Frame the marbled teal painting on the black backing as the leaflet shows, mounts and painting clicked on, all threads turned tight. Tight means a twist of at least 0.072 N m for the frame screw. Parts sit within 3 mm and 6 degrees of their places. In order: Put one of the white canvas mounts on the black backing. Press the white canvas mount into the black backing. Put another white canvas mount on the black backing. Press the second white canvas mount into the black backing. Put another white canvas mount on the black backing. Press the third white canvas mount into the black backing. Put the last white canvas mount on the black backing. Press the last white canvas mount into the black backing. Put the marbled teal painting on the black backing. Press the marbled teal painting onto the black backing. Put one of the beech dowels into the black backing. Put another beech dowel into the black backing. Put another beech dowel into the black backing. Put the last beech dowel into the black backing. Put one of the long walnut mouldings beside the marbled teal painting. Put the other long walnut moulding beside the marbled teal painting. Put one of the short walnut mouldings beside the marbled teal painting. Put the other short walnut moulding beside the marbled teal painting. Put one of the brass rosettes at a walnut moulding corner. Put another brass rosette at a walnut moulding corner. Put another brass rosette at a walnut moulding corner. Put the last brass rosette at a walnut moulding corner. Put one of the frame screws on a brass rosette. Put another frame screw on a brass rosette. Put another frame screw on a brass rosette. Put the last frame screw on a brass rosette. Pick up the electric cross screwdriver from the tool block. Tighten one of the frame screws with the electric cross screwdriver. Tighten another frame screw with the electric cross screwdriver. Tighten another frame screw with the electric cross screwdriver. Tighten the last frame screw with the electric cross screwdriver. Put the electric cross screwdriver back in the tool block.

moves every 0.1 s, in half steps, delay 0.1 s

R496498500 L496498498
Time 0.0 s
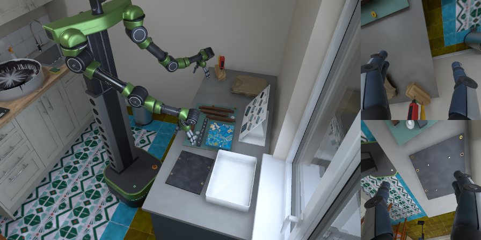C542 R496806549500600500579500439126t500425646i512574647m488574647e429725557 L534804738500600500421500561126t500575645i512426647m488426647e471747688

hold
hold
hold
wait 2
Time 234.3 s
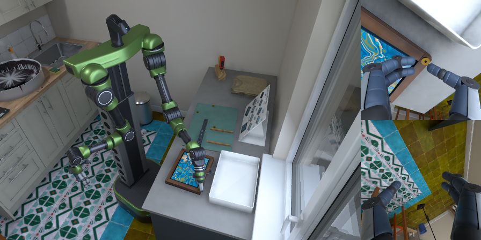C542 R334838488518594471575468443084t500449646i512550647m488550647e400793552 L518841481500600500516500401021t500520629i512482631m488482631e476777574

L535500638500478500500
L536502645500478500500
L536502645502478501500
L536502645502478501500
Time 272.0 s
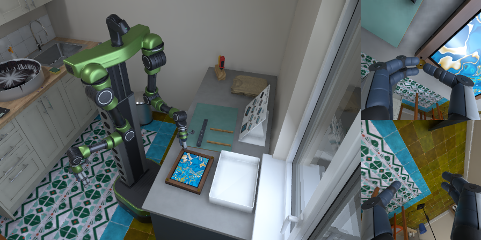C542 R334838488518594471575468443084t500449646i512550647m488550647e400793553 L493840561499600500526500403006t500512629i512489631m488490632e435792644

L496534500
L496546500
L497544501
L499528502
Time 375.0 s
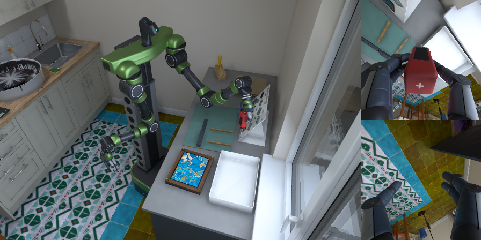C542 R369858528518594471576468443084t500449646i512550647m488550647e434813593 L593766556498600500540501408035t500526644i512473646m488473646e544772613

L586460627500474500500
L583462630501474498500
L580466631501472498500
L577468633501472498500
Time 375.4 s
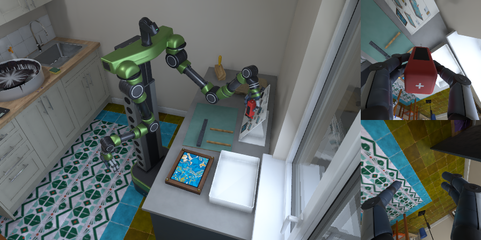C542 R369858528518594471576468443084t500449646i512550647m488550647e434813593 L607761575498600500552501414035t500526644i512473646m488473646e553770622

L574470634502470501500
L570472637500470500500
L567476640500470500500
L562480642501470498500
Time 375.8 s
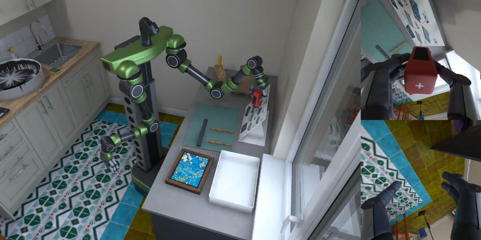C542 R369858528518594471576468443084t500449646i512550647m488550647e434813593 L619757596498600500565501424035t500526644i512473646m488473646e560767633

L555482636501470498500
L539488600503478499500
L519492558
L505494522
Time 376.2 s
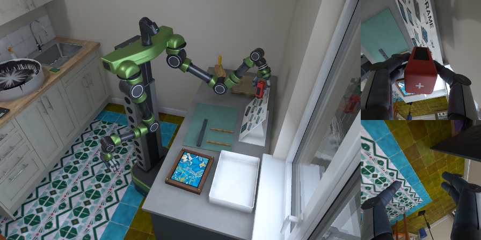C542 R369857529518594471576468443084t500449646i512550647m488550647e434813593 L628755615499600500575501434035t500526644i512473646m488473646e564766642

L499496506500498500500
hold
hold
L509494546500490500500
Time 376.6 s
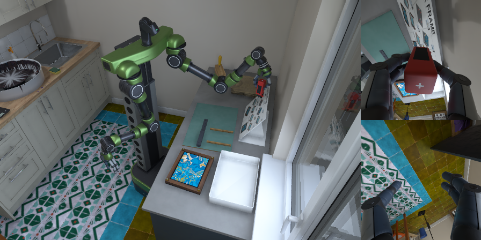C542 R369858528518594471576468443084t500449646i512550647m488550647e434813593 L628755617498600500576501435035t500526644i512473646m488473646e564766643

L524492591501480498500
L531494632501472498500
L532496648500470500500
L525502653500470500500
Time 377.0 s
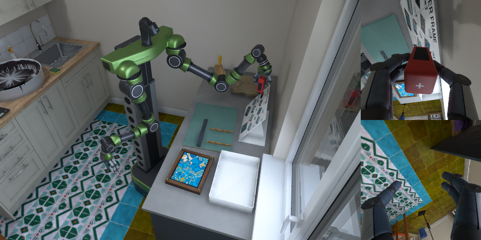C542 R369858528518594471576468443084t500449646i512550647m488550647e434813593 L632754630499600500582501443035t500526644i512473646m488473646e566766651

L518504654500470500500
L507508654501470498500
L499512652501472498500
L488518651503474499500
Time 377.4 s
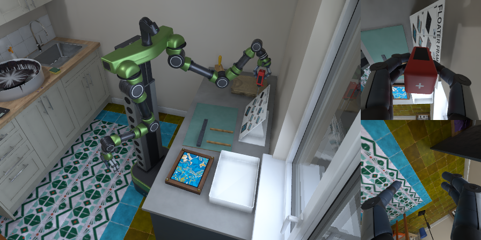C542 R369857528518594471576468443084t500449646i512550647m488550647e434813593 L636756654499600499590501457035t500526644i512473646m488473646e567767665

L481522653502474501500
L471526650502476501500
L463528648500478500500
L456530645501480498500
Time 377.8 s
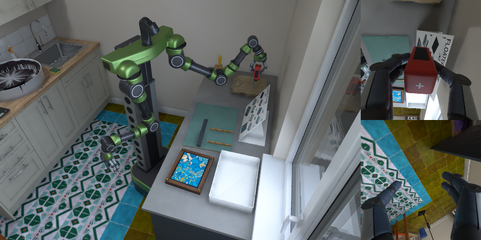C542 R369857529518594471576468443084t500449646i512550647m488550647e434813593 L634760677499600500595501469035t500526644i512473646m488473646e563771677

L451534643501480498500
L447536641500482500500
L443538639502482501500
L440538637502484501500
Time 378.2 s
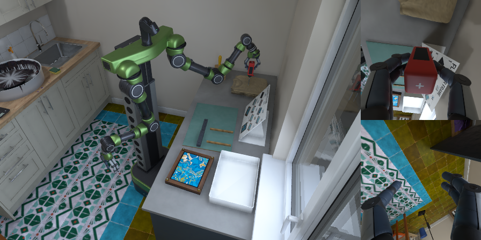C542 R369857529518594471576468443084t500449646i512550647m488550647e434813593 L627766700499600499598501480035t500526644i512473646m488473646e557777689

L438538637502486501500
L436538636500486500500
L434538635500486500500
L434538635501486498500
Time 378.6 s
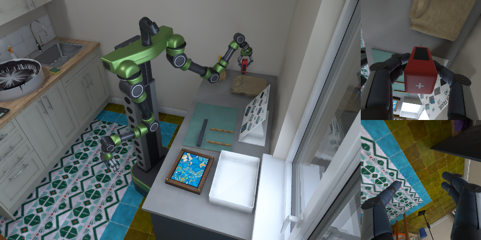C542 R369857529518594471576468443084t500449646i512550647m488550647e434813593 L619772719499600500599501487035t500526644i512473646m488473646e551780697

L433538637501488498500
L433536637503488499500
L433534637502488501500
L436534636500488500500
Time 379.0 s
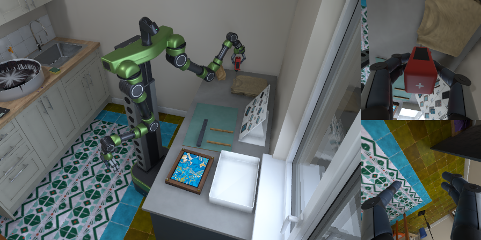C542 R369857529518594471576468443084t500449646i512550647m488550647e434813593 L608779743500600500600500494035t500526644i512473646m488473646e541783709

L438532637500488500500
L439532639500490500500
L441530640502490501500
L443528641503490499500
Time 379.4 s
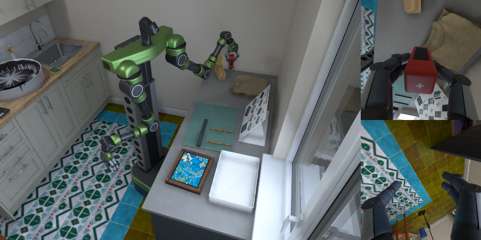C542 R369857529518594471576468443084t500449646i512550647m488550647e434813593 L600784762499600500600501500035t500526644i512473646m488473646e536783715

L446524643503488499500
L450522644501488498500
L453520642501490498500
L461516630501490498500
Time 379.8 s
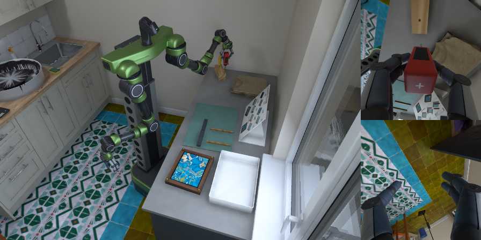C542 R369857529518594471576468443084t500449646i512550647m488550647e434813593 L592790787499600500600501506035t500526644i512473646m488473646e529776728

L468510611503492499500
L479504574
L488498539
hold
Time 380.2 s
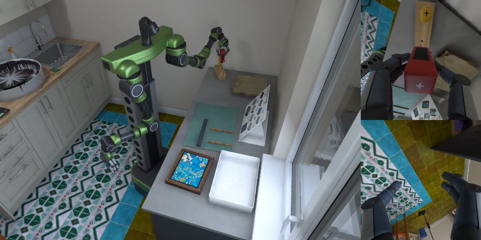C542 R369857529518594470576468443084t500449646i512550647m488550647e434813593 L587792804499600500599501510035t500526644i512473646m488473646e527769735

hold
Lt500472489
hold
hold
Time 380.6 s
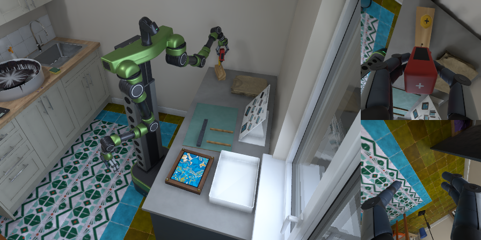C542 R369857529518594470576468443084t500449646i512550647m488550647e434813593 L587792805500600500599500511035t500526644i512473646m488473646e527768735

hold
L498496495
L499496493
hold
L500496496
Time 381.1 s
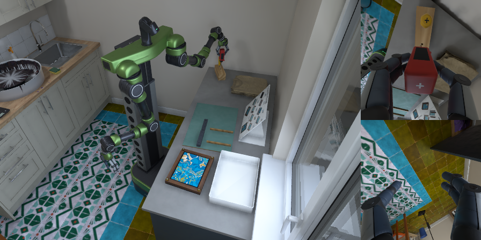C542 R369857529518594470576468443084t500449646i512550647m488550647e434813593 L587792804500600500599500510035t500526644i512473646m488473646e527769734

hold
L499496497
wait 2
L504506497497498501500
L509516500
L509530500
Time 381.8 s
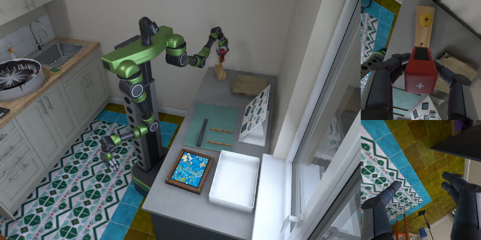C542 R369857529518594470576468443084t500449646i512550647m488550647e434813593 L587793804499600500599501511035t500526644i512473646m488473646e528769734

L504540500498500499500
L501548498
L499552497
L498550499
